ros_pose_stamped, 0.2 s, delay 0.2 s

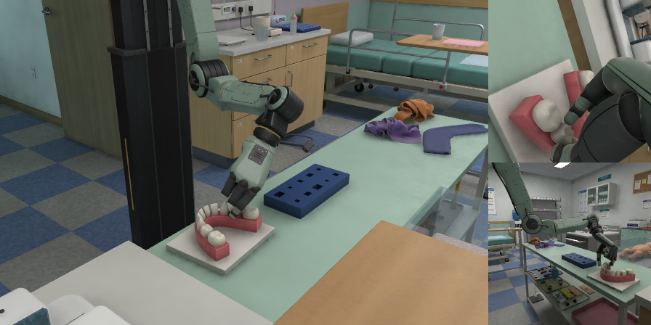R 518 -227 68, -40 -18 -90, 49 -87 -4, 18, tips 20 30 149, 20 79 150, 8 54 78, -14 51 70. Camera 1185 -882 605, -64 65 -41, 71 70 0
pose: {position: {x: 0.5177, y: -0.2271, z: 0.0680}, orientation: {x: 0.941, y: 0.251, z: -0.221, w: 0.038}}
gripper: {position: 0.0182}
thumb: {thumb_x: 0.0199, thumb_y: 0.0296, thumb_z: 0.1486}
index: {index_x: 0.0203, index_y: 0.0794, index_z: 0.1500}
middle: {middle_x: 0.0083, middle_y: 0.0544, middle_z: 0.0777}
ring: {ring_x: -0.0141, ring_y: 0.0513, ring_z: 0.0696}

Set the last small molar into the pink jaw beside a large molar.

pose: {position: {x: 0.5177, y: -0.2272, z: 0.0699}, orientation: {x: 0.941, y: 0.251, z: -0.221, w: 0.039}}
gripper: {position: 0.0257}
thumb: {thumb_x: 0.0190, thumb_y: 0.0241, thumb_z: 0.1483}
index: {index_x: 0.0191, index_y: 0.0876, index_z: 0.1500}
middle: {middle_x: 0.0084, middle_y: 0.0529, middle_z: 0.0885}
ring: {ring_x: -0.0138, ring_y: 0.0488, ring_z: 0.0788}
